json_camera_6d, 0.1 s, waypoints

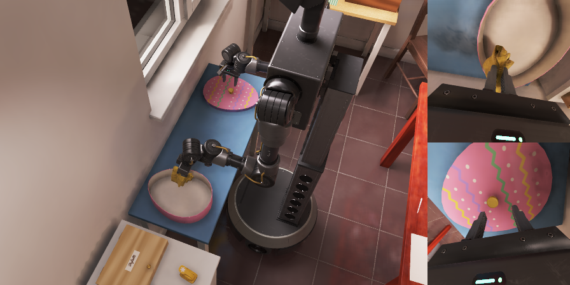R 88 -328 2033, 1 55 84, -88 -40 26, 56. L -130 132 1668, -20 50 84, -35 77 -54, 11. Base. Camera 1610, 0 -55 -84
{"right": {"position": [0.088, -0.328, 2.033], "rotation": [-0.475, 0.737, -0.480, -0.880, -0.395, 0.264], "gripper": 0.056}, "left": {"position": [-0.130, 0.132, 1.668], "rotation": [0.912, 0.409, -0.019, -0.354, 0.766, -0.536], "gripper": 0.011}, "base": [0.000, 0.000, 0.000]}

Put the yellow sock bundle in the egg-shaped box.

{"right": {"position": [0.088, -0.328, 2.033], "rotation": [-0.471, 0.736, -0.487, -0.882, -0.390, 0.264], "gripper": 0.056}, "left": {"position": [-0.139, 0.144, 1.660], "rotation": [0.913, 0.405, -0.037, -0.359, 0.758, -0.544], "gripper": 0.006}, "base": [0.000, 0.000, 0.001]}
